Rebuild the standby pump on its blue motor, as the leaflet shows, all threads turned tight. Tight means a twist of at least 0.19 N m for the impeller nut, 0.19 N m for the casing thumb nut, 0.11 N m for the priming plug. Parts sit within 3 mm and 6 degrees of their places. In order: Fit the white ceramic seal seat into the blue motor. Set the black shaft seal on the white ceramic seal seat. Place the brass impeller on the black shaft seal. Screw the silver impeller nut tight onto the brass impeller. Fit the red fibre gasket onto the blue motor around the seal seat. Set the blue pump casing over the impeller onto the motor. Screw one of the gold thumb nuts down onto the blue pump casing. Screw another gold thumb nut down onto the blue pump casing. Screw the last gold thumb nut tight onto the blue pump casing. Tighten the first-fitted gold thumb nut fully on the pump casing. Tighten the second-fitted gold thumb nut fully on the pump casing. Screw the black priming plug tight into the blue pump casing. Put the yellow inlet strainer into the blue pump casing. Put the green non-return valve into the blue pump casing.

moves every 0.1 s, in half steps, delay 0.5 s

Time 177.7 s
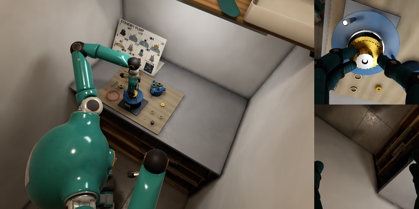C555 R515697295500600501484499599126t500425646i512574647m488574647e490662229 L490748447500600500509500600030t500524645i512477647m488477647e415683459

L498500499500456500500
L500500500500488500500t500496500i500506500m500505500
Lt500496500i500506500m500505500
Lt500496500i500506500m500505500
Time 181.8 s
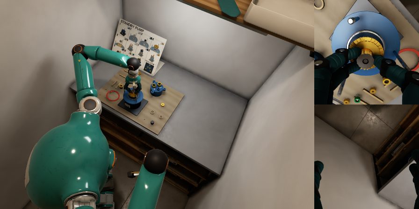C555 R515697295500600501484499599126t500425646i512574647m488574647e490662229 L489748447500600500400500496015t500517645i512485647m488485646e415691462

Lt500494497i500506498m500504498
Lt500501500i500501500m500501500
Lt500501500i500498500m500498500
Lt500502500i500497500m500497500
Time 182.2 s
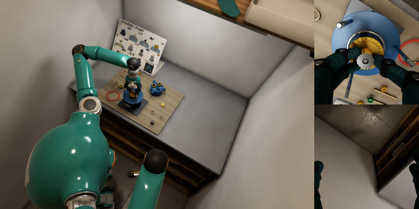C555 R515697295500600501484499599126t500425646i512574647m488574647e490662229 L489748447500600500400500508017t500518645i512484647m488484646e415691462

Lt500503500i500496500m500496500
Lt500505500i500493500m500494500
Lt500504500i500495500
Lm500497500
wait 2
L500500500500474500500
L500500497500430500500
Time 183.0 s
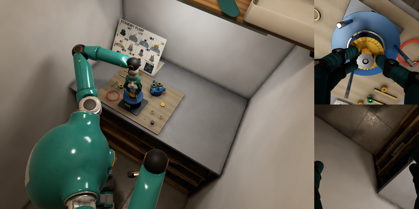C555 R515697295500600501484499599126t500425646i512574647m488574647e490662229 L489748447500600500400500508028t500523645i512478647m488478647e415691462

L500500497500398500500
L501500498500388500500e503498500
L501500498499386502500
L501500498500388500500
L501500498500388500500
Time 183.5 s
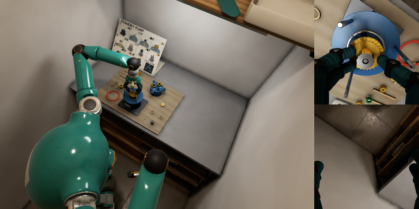C555 R515697295500600501484499599126t500425646i512574647m488574647e490662229 L489748447500600500400500494030t500524645i512477647m488477647e415691462

L503500500500386500500e500498500
L503500500500386500500
L502500501500386500500
L502500501500386500500
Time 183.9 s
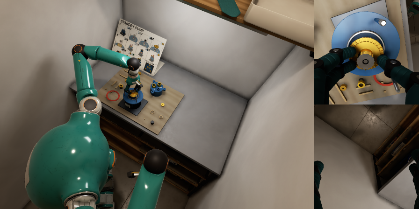C555 R515697295500600501484499599126t500425646i512574647m488574647e490662229 L489748446500600500437500422030t500524645i512477647m488477647e416690461

L502500501500386500500e503498500
L502500501499386502500
L502500501499386502500
L502500501500386500500
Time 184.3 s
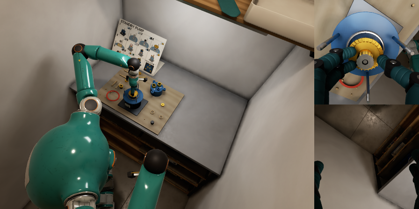C555 R515697295500600501484499599126t500425646i512574647m488574647e490662229 L490748446500600500515500401030t500524645i512477647m488477647e416689461

L500500503500388500500e498498499
L499500502500388500500
L500500503500386500500
L499500502500386500500
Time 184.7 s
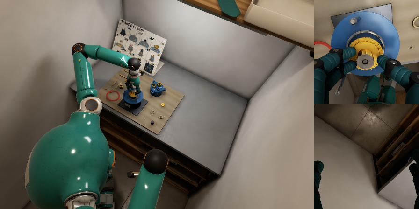C555 R515697295500600501484499599126t500425646i512574647m488574647e490662229 L490748446500600500584500446030t500524645i512477647m488477647e416687461

L499500502500388500500e500496497
L499500502499386502500
L499500502499386502500
L499500502500386500500
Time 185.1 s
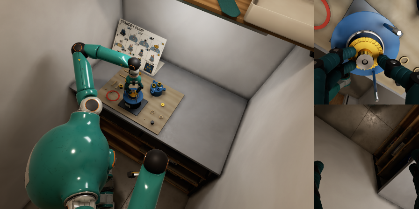C555 R515697295500600501484499599126t500425646i512574647m488574647e490662229 L490748447500600500596500526030t500524645i512477647m488477647e416686460

L498500499500388500500e498494496
L498500499500412500500t500495500i500506499m500505500
L500500500500456500500
Lt500495500i500506500m500505500
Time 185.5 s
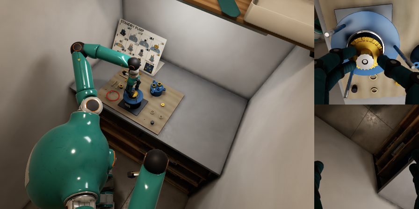C555 R515697295500600501484499599126t500425646i512574647m488574647e490662229 L490748447500600500545500589030t500524645i512477647m488477647e416684459

Lt500495500i500505500m500505500
Lt500495500i500499500m500505500
Lt500498500m500505500
Lt500498499i500504499m500502499
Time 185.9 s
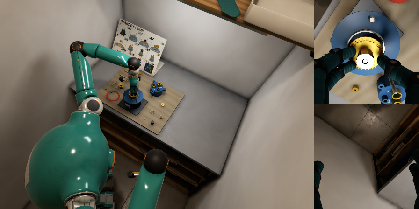C555 R515697295500600501484499599126t500425646i512574647m488574647e490662229 L490748447501600500480500598029t500523645i512477647m488478647e415683459

Lt500494498i500509498m500505498
Lt500493497
Lt500491497i500508498m500506498
L500500500500526500500i500508497
L500500500500574500500m500506498
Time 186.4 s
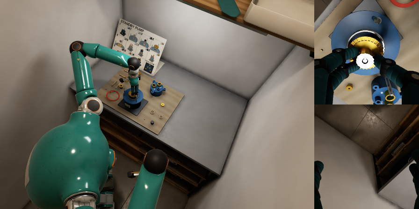C555 R515697295500600501484499599126t500425646i512574647m488574647e490662229 L490748447500600500475500597017t500517646i512482647m488484647e415683458

L502500501500608500500t500492497e502512507
L503500500500620500500
L501500498500620500500t500491496i500508497m500508497
L501500498500620500500t500489496i500510497
L501500498501620498500t500488495m500509496e502512504
L501500498501622498500
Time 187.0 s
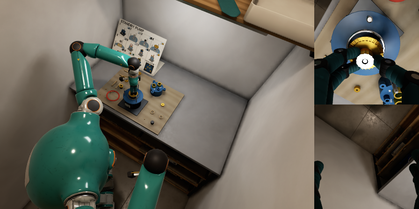C555 R515697295500600501484499599126t500425646i512574647m488574647e490662229 L490748447500600500510500600015t500516645i512483647m488485647e415684459

L500500500500622500500
L500500500500620500500
L500500500500620500500e499508504
L500498500501620498500
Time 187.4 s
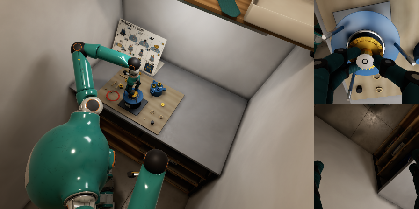C555 R515697295500600501484499599126t500425646i512574647m488574647e490662229 L490748447500600500583500555015t500516645i512483646m488485646e416686460

L500500500501620498500
L500500500498620499500
L499498502500594500500e497508503
L500500500500548500500
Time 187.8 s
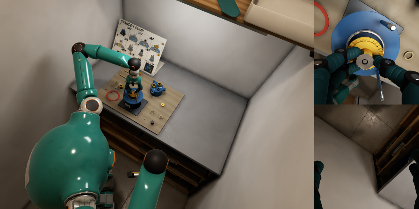C555 R515697295500600501484499599126t500425646i512574647m488574647e490662229 L490748446500600500595500469015t500516645i512483647m488485646e416687461

L502500501
hold
hold
L502500501501534498500t500481491i500516494m500513495
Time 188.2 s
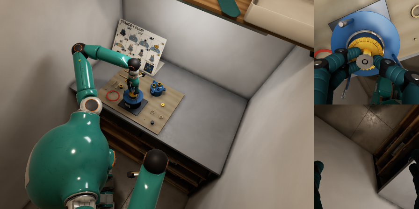C555 R515697295500600501484499599126t500425646i512574647m488574647e490662229 L490748446500600500539500408014t500516645i512484647m488485646e416689461

L502500501501560498500t500473485i500522490m500519491
L502498501498546499500
Li500522490
L503498503500504500500m500519492
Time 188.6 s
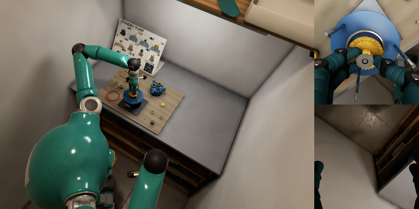C555 R515697295500600501484499599126t500425646i512574647m488574647e490662229 L489748446500600500527500404014t500516645i512483647m488486646e416689461

hold
L503498503501506498500
L502498501501534498500
L502498501500558500500
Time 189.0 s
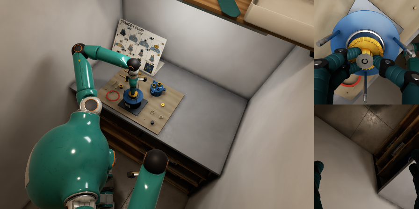C555 R515697295500600501484499599126t500425646i512574647m488574647e490662229 L489748446500600500499500400013t500516645i512484646m488486645e416689461

L503498503498546499500
L504498501
Li500524490m500515493
L508498499501502498500
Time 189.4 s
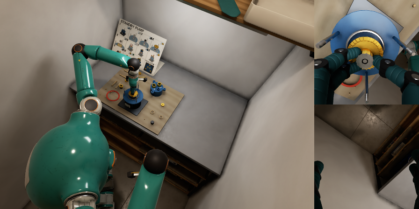C555 R515697295500600501484499599126t500425646i512574647m488574647e490662229 L489748446500600500494500400013t500516645i512484646m488487646e416689461

hold
hold
L506498499498532499500e502508504
L506498499498560499500
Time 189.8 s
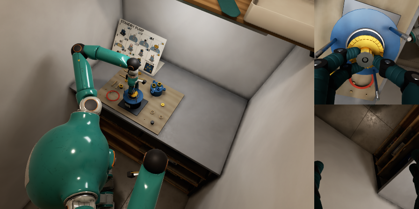C555 R514697296500600501484499599126t500425646i512574647m488574647e490662229 L488748446500600500469500405012t500515645i512483646m488490645e415689461

L508498499498546499500i500526488m500513494
hold
Lm500509496
hold
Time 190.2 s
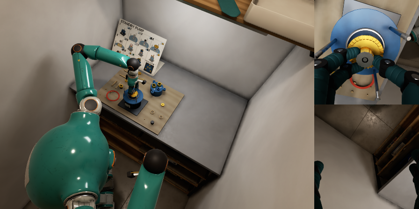C555 R514697295500600501484499599126t500425646i512574647m488574647e490662229 L488748446500600500466500406012t500515644i512482647m488490645e415690461

Lt500480490i500521491m500506497
Lt500493497i500508498m500502499
Lt500501500i500499500m500499500
Lt500502500i500498500m500498500
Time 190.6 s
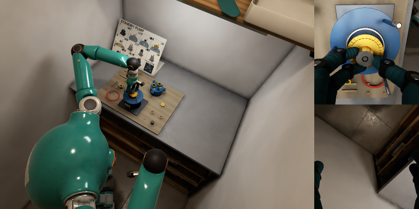C555 R514697296500600501484499599126t500425646i512574647m488574647e490662229 L488748447499600500443500418010t500515644i512482647m488493644e415690461

Lt500503500i500497500m500497500
Lt500503500i500496500m500495500
Lt500507500i500495499m500485501
Lt500506501i500497500m500482502
L507498495i500499500m500481502
Lm500493501
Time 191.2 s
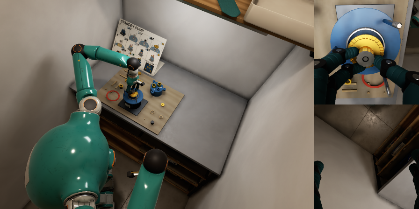C555 R514697296500600501484499599126t500425646i512574647m488574647e490662229 L488748447499600500443500418016t500518645i512479647m488491645e415690462

L497498500m500500501
L500482500
L500462500m500503500
L500446500
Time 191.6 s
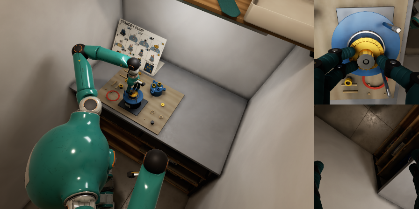C555 R515697295500600501484499599126t500425646i512574647m488574647e490662229 L490748446500600500442500418032t500524645i512475647m488475646e416690462

L500442500
L500462500
L500486500
hold
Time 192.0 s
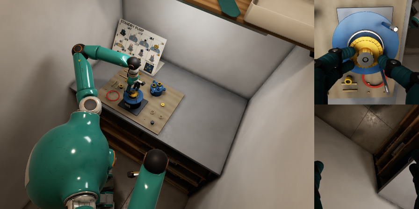C555 R515697295500600501484499599126t500425646i512574647m488574647e490662229 L489744446500600500442500418032t500525645i512476647m488475647e416690462

hold
L497498507
L497494513
L497494510
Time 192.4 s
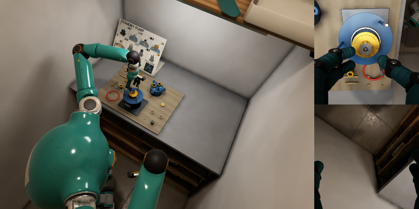C555 R515697295500600501484499599126t500425646i512574647m488574647e490662229 L489736446500600500443500418032t500525645i512476647m488476647e416690462

hold
hold
hold
B501499504
B503497516
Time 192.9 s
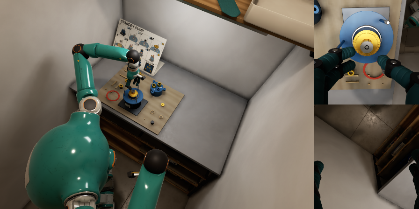C555 R515697295500600501484499599126t500425646i512574647m488574647e490662229 L489735448500600500443500418032t500525645i512476647m488476647e416690462

B506495533
B509493549
B512491560
B513490566
B513490567
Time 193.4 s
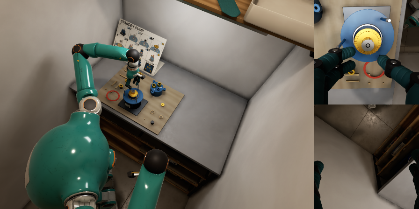C555 R515697296500600501483499599126t500425646i512574647m488574647e492662230 L488735448500600500443500418032t500525645i512476647m488476647e414690461

B512491562
B510493552
B508495538
B504497521
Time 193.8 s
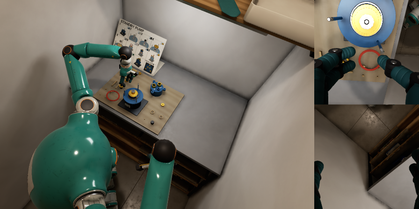C555 R524697307500600501469499595126t500425646i512574647m488574647e513662239 L474735453500600500456500410032t500525645i512476647m488476647e397690454

hold
hold
hold
hold
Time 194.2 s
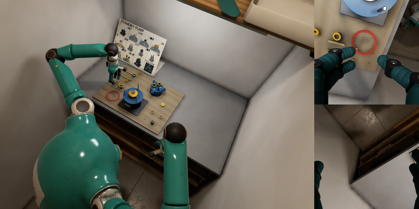C555 R531697321500600501453499588126t500425646i512574647m488574647e530662252 L457735457500600500473500404032t500525645i512476647m488476647e382690445

hold
hold
hold
hold
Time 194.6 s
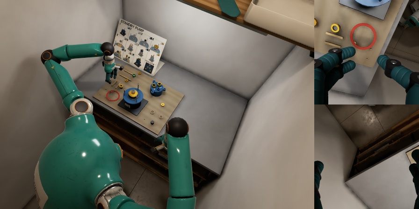C555 R532697323500600501451499587126t500425646i512574647m488574647e531662252 L454735457500600500475500403032t500525645i512476647m488476647e381690445

Lt500508503i500493502m500493502
Lt500521505i500477504m500478504
Lt500536503i500463502m500466503
Lt500539498i500462498m500458498
Lt500528496i500472496
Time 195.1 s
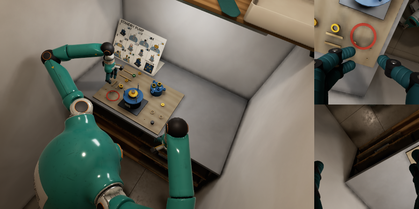C555 R532697323500600501451499587126t500425646i512574647m488574647e531662252 L454735457500600500475500403032t500525645i512476647m488476647e381690445

Lt500517496i500483496
Lt500510497
hold
Lt500502499
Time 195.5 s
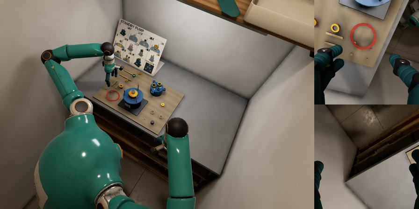C555 R532697323500600501451499587126t500425646i512574647m488574647e532662252 L454735457500600500475500403097t500558650i512443650m488444651e381690445

L499508502500492500500t500492500i500508500m500507500
L493524505500472500500t500487500i500512500m500511499
L489536507500458500500t500488500i500512500m500511499
L488540508500454500500t500491499i500511499m500510499
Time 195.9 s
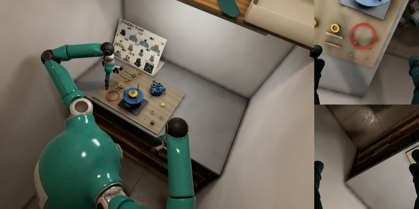C555 R532697323500600501451499587126t500425646i512574647m488574647e532662252 L454735457500600500475500403126t500576645i512427647m488427647e381690445

L488540508500454500500t500493500i500511500m500512500
L488542508500452500500t500494500i500511500m500512500
L488542508500452500500t500494500i500512500m500512500
L488540508500454500500t500493500i500512496m500512495e492500494
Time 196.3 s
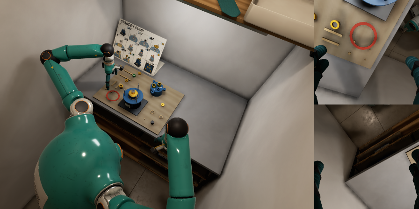C555 R532697323500600501451499587126t500425646i512574647m488574647e532662252 L453739458500600500492500400110t500564646i512438647m488437647e380689443

L488540508500454500500t500492500i500512492m500512491
L488540508500454500500t500492500i500513485m500514485
L488540508500454500500t500491497i500511487m500512488
L488540508500454500500t500491494i500510492m500511493
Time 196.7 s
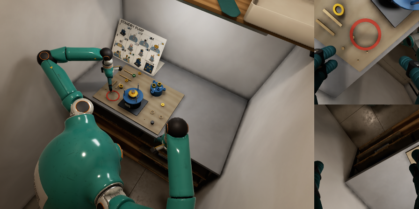C555 R532697323500600501451499587126t500425646i512574647m488574647e532662252 L451748460500600500527500404088t500556646i512451647m488451646e378688441

L488540508500452500500t500491490i500510497m500510498
L488540508502452501500t500487486i500512499m500511499
L488540508502454501500t500489490i500505500m500505500e502502501
L488540508500454500500t500491494i500505500m500505500
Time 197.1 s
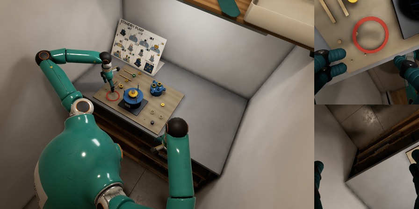C555 R532697323500600501451499587126t500425646i512574647m488574647e531662252 L448757462500600500558500418061t500547645i512468633m488468633e377687440

L492532507500462500500t500494498i500503500
L495518503500480500500t500495500
Lt500493500
Lt500496499m500501499
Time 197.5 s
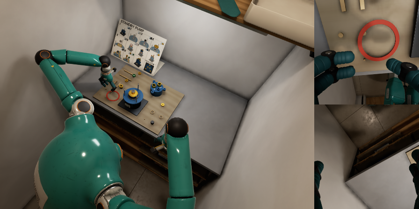C555 R532697323500600501451499587126t500425646i512574647m488574647e532662252 L445766464500600500583500444035t500532631i512479630m488479631e377686440

Lt500493497i500504498m500504498
L497508500t500499500i500501500m500501500
L493528502t500497499i500503499m500503499
L492542501t500499502i500498501m500498501
